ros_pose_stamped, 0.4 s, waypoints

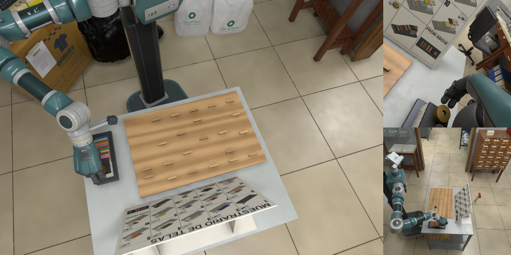R 439 -426 82, 0 -2 -100, 95 -32 0, 34, tips 15 22 124, 23 71 125, 6 72 126, -10 40 66, -22 39 59. Base. Camera 799 -317 946, -35 25 -90, 53 85 3
pose: {position: {x: 0.4390, y: -0.4258, z: 0.0817}, orientation: {x: 0.813, y: 0.582, z: -0.008, w: 0.007}}
gripper: {position: 0.0342}
thumb: {thumb_x: 0.0150, thumb_y: 0.0222, thumb_z: 0.1240}
index: {index_x: 0.0235, index_y: 0.0709, index_z: 0.1250}
middle: {middle_x: 0.0059, middle_y: 0.0718, middle_z: 0.1256}
ring: {ring_x: -0.0096, ring_y: 0.0402, ring_z: 0.0658}
little: {little_x: -0.0216, little_y: 0.0392, little_z: 0.0592}
base: {forward: 0.0000, left: 0.0000, turn_left: 0.000}

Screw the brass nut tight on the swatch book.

pose: {position: {x: 0.4385, y: -0.4251, z: 0.0822}, orientation: {x: 0.813, y: 0.583, z: -0.004, w: 0.005}}
gripper: {position: 0.0278}
thumb: {thumb_x: 0.0150, thumb_y: 0.0262, thumb_z: 0.1240}
index: {index_x: 0.0235, index_y: 0.0669, index_z: 0.1250}
middle: {middle_x: 0.0059, middle_y: 0.0658, middle_z: 0.1246}
ring: {ring_x: -0.0096, ring_y: 0.0402, ring_z: 0.0659}
little: {little_x: -0.0215, little_y: 0.0392, little_z: 0.0593}
base: {forward: -0.0001, left: 0.0000, turn_left: 0.000}
